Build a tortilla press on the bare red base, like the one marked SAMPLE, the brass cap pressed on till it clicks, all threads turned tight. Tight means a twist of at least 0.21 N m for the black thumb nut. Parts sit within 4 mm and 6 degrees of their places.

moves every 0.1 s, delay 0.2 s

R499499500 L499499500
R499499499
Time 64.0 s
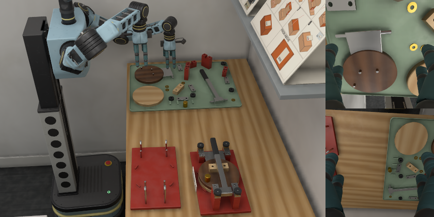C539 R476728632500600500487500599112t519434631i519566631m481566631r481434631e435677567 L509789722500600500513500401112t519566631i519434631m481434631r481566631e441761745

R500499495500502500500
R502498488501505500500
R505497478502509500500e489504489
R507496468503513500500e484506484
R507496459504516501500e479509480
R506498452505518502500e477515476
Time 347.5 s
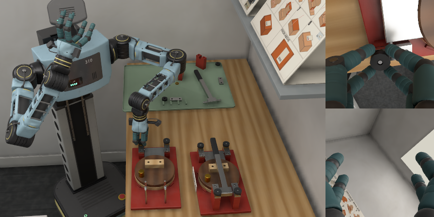C539 R429649560535425555459434437099t519442631i519558631m481558631r481442631e364752528 L477799569500600500506500400015t519516631i519484631m481485631r481515631e515737634

L499500501500428500500
L500500501500427500500e500502500
L500500501500428500500
L500499501500427500500
L499499501500428500500
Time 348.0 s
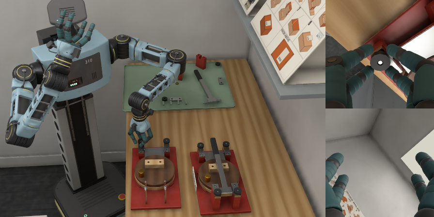C539 R429649560535425555459434437099t519442631i519558631m481558631r481442631e364752528 L477799569500600500592500460017t519517631i519484631m481483631r481516631e515738634

L499499501500428500500e500502500
L499500501500428500500
L499499501500427500500
L499499501500427500500e499503499
L500499501500427500500
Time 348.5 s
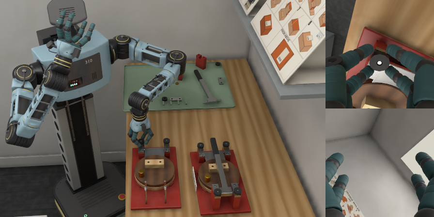C539 R429649560535425555459434437099t519442631i519558631m481558631r481442631e364752528 L476799569500600500577500564017t519517631i519484631m481484631r481516631e515739634

L500500501500428500500
L500500501500428500500e500501500
L499500500500428500500
L499500500500427500500
L499499501500427500500
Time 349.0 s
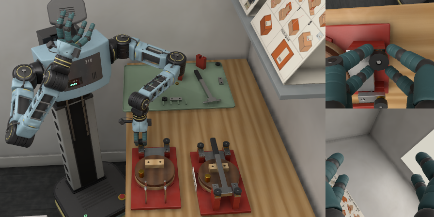C539 R429649560535425555459434437099t519442631i519558631m481558631r481442631e364752528 L477799569500600500477500597017t519517631i519484631m481484631r481516631e515740634

L500499501499427499500
L500500502500428499500e499503499
L500500501500428500500
L499500501500428500500t500497500i500503500m500503500r500498500
L499499501500427500500t500496500i500505500m500504500r500496500
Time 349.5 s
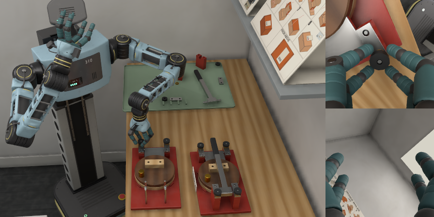C539 R429649560535425555459434437099t519442631i519558631m481558631r481442631e364752528 L477799569500600500403500523017t519517631i519484631m481484631r481516631e515742635

L499499501500429499500t500496500m500505500e499504499
L500499501500447499500t500498500i500501500m500502500r500498500
L500500501500471500500t500496499i500507498m500507498r500494498
Lt500490496i500516493m500515493r500485494
Lt500487494i500520490m500519490r500481491
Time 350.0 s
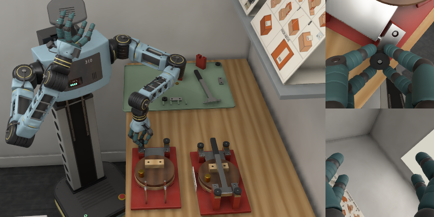C539 R429649559535425555459434437099t519442631i519558631m481558631r481442631e364752528 L477799568500600500421500438008t519512631i519488631m481489631r481512630e515744635

Lt500493497i500511495m500510496r500490496
Lt500496499i500508497m500506498r500493497
Lt499498500i500505498m500504499r500495498
Li500505498m500503499r500496499
L498498501t499499500i500504499m500502499r500497499
Lt500499500i500502499m500501500r500498500
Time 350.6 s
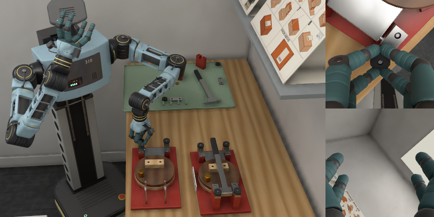C539 R429649560535425555459434437099t519442631i519558631m481558631r481442631e364752528 L477799568499600500423500437000t519508630i519492630m481493629r481507630e515744635

Li500502499m500501500r500499500
Lt500499500i500502499m500501500
Lt499500500i500501500m500500501
Lt499501500m500499500r500501500
L499499501500509499500i500499500m500499500
L499499502500532499500t500501501m500499500
L499499502500554500500r500501501e500494498
L499499501500567500500t500502501m500498501
L499499501500571500500
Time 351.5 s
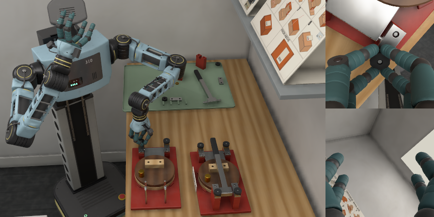C539 R429649560535425555459434437099t519442631i519558631m481558631r481442631e364752528 L477799568500600500411500455002t519508630i519491631m481492630r481509630e515743635

L499500501500572501500r500501500
L499500501500573501500
L500500501500573501500e501494500
L499500501500573500500i500501500
L499499501500572500500
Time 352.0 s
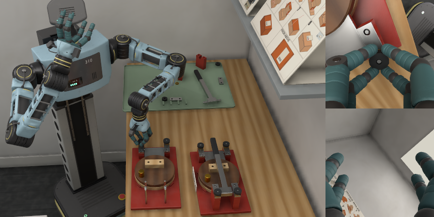C539 R429649560535425555459434437099t519442631i519558631m481558631r481442631e364752528 L476799569500600500418500558005t519510631i519489631m481492630r481510631e515742635

L499500501500572500500
L499500501500573500500
L499500501500573500500e500496499
L499499501500573500500
L498499501500573500500
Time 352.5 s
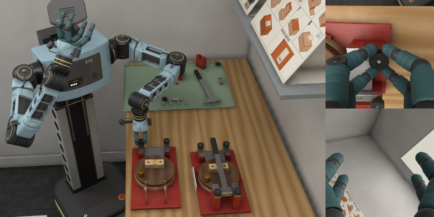C539 R429649560535425555459434437099t519442631i519558631m481558631r481442631e364752528 L477799569500600500515500599005t519510631i519489631m481492630r481510631e515740635

L498500501500573500500
L498500501500572500500e500497499
L498500502500572500500
L499499502500572500500
L499499502500573500500e500495499
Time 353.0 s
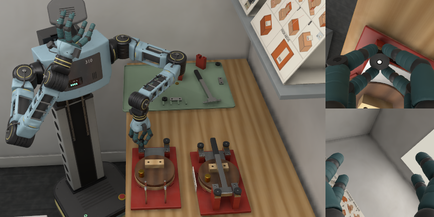C539 R429649560535425555459434437099t519442631i519558631m481558631r481442631e364752528 L477799568500600500595500531005t519510631i519490631m481492630r481510631e515739635

L499500502500573500500
L499500502500573500500
L499500502500573500500
L499499501500572499500e499497497
L499499501500572499500m500498501
